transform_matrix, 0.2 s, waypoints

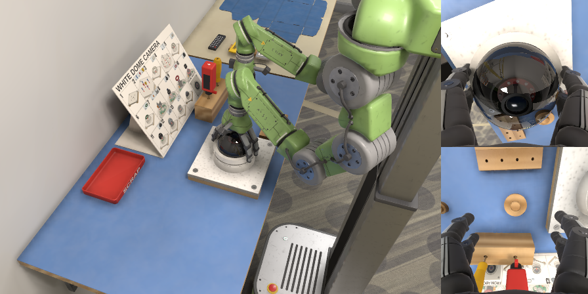R 418 -197 130, 0 0 -100, 2 100 0, 122, tips 18 -69 147, 18 69 147, -18 69 147, -18 -69 147. L 375 22 93, 1 2 -100, 94 -33 1, 126, tips 19 74 146, 18 -69 148, -18 -69 147, -18 73 146. Base. Camera 143 904 1042, 21 -66 -72, -95 -32 2
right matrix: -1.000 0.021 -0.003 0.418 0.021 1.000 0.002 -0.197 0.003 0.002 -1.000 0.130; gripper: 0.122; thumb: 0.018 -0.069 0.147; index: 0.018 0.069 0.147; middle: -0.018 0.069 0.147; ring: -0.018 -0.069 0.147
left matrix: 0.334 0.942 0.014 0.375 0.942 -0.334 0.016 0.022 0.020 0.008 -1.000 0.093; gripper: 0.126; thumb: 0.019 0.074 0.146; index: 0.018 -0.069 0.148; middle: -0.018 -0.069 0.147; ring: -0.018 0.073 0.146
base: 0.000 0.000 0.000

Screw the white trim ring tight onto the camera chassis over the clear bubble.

left matrix: 0.663 0.748 0.027 0.375 0.748 -0.663 0.009 0.022 0.024 0.014 -1.000 0.092; gripper: 0.112; thumb: 0.017 0.050 0.151; index: 0.019 -0.031 0.152; middle: -0.017 -0.022 0.149; ring: -0.017 0.031 0.151
